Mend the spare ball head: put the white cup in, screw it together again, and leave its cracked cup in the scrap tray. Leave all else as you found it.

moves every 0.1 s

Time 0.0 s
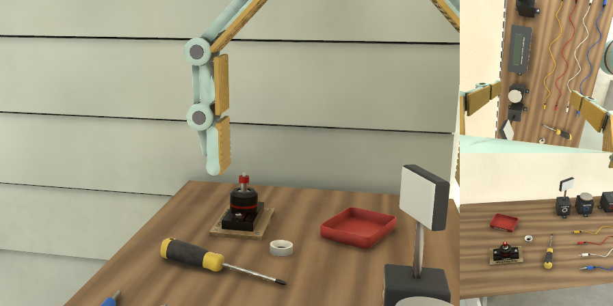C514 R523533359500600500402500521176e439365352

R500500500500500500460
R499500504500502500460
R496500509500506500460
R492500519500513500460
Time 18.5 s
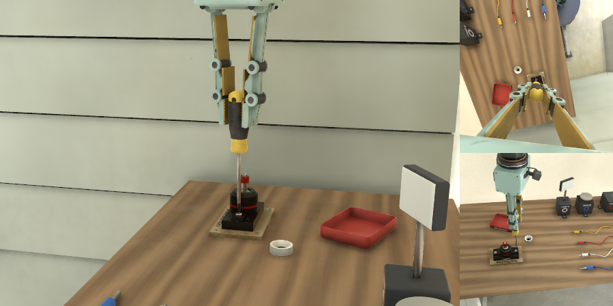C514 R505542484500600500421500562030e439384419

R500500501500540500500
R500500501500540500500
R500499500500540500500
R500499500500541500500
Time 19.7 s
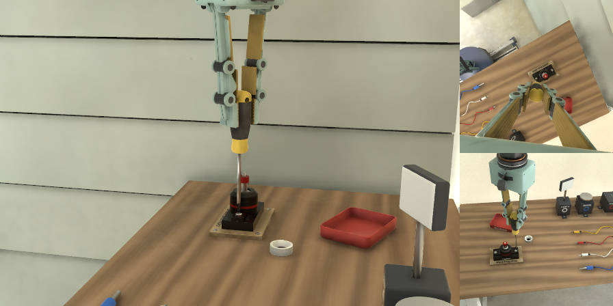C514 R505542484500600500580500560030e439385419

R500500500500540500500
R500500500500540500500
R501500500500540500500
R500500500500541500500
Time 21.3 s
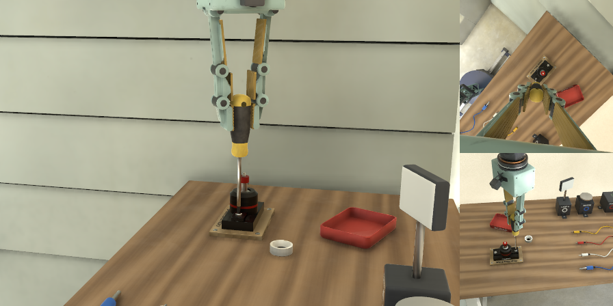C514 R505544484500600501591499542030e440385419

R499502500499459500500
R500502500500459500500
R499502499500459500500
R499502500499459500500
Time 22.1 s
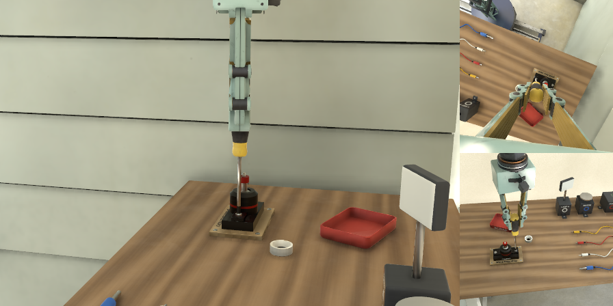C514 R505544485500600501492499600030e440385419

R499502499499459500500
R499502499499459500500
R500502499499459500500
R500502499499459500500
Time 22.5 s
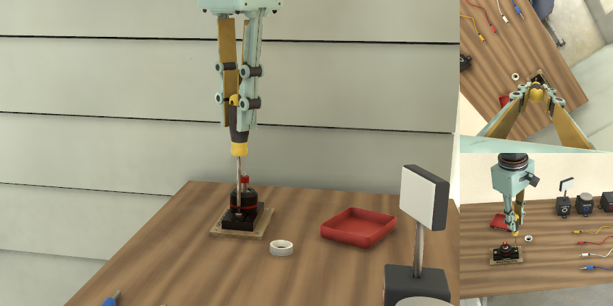C514 R505544484500600501436499577030e439385419

R500502499499459500500
R500502499499459500500
R500502498499460499500
R500502499499460499500
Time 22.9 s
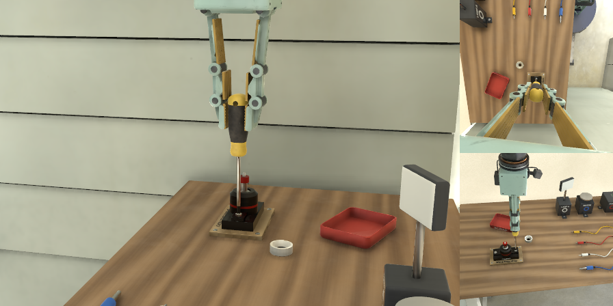C514 R505544484500600501403500526030e439385419

R501502499499459500500
R501502499499459500500
R500502499499459499500
R500502499499459499500
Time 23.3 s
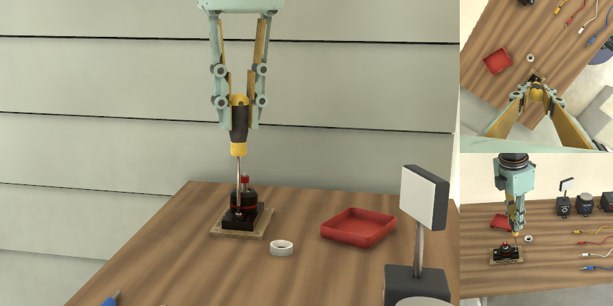C514 R505544484500600501404500473030e440385419

R500502499499459499500
R501502499499460500500
R501502500499460499500
R501502500499459499500
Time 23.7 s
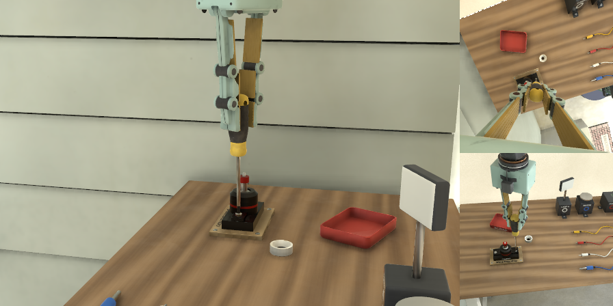C514 R505544484500600501443500418030e440385419

R501501500499464499500
R501498499499480500500
R500495499500498499500
R500495499500519499500
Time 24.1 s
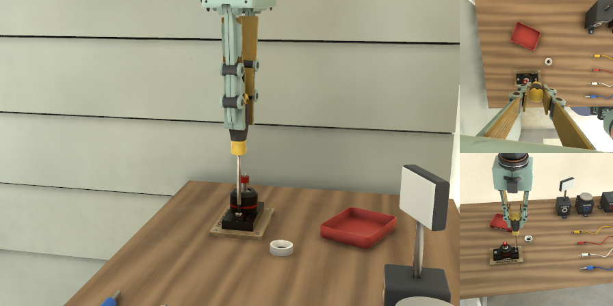C514 R505542484500600501459501409030e439385419

R500497500499534500500
R500500501499540501500
R499500501500541500500
R499500500500540500500
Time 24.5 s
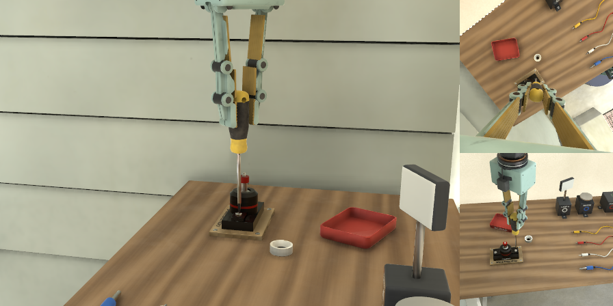C514 R505542484500600500415500448030e439385419

R500500500500540500500
R500500500500540500500
R499499500500540500500
R499499500500540500500
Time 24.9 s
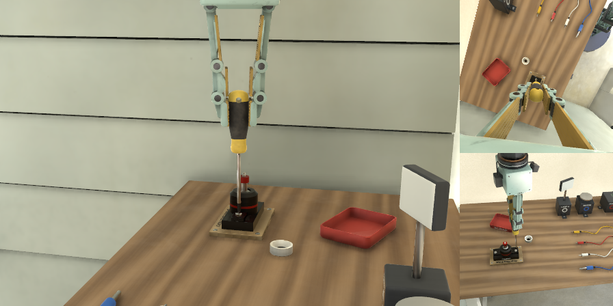C514 R505542484500600500400500498030e439384419

R500500501500540500500
R500500501500540500500
R500500500500540500500
R500500500501540500500
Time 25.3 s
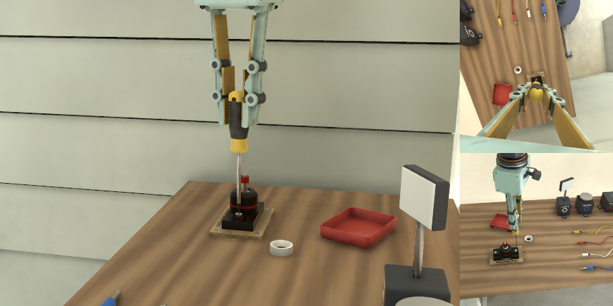C514 R505542484500600500421500562030e439384419

R500500500501540500500
R500499501500540500500
R500499501500540501500
R500500501500540501500
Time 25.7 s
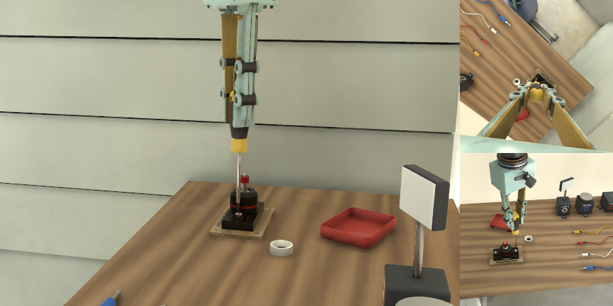C514 R505542484500600500471500596030e439384419

R500500500500540500500
R500500500500541500500
R501500500500541500500
R501500500500540500500
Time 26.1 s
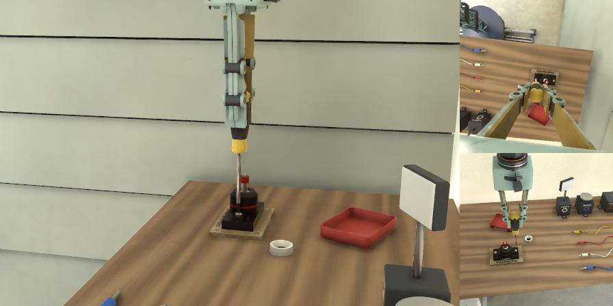C514 R505542484500600500532500595030e439385419

R500500500500540500500
R500499500500540500500
R500499500500540500500
R500500500500540500500
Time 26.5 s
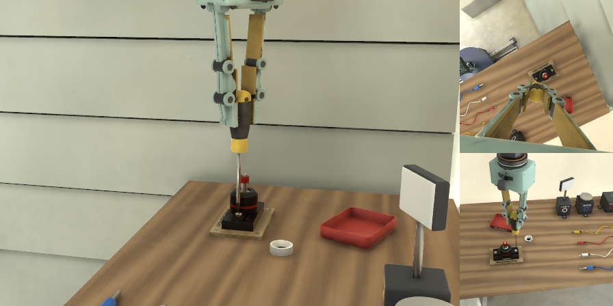C514 R505542484500600500580500559030e439385419

R501500500500540500500
R501500500500540500500
R500500500500540500500
R500500500500540500500
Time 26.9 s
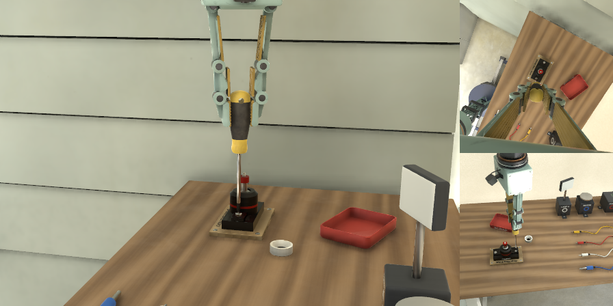C514 R505542484500600500600500503030e439385419

R500499500500540500500
R500501499500532500500
R500505499500516500500
R500506500
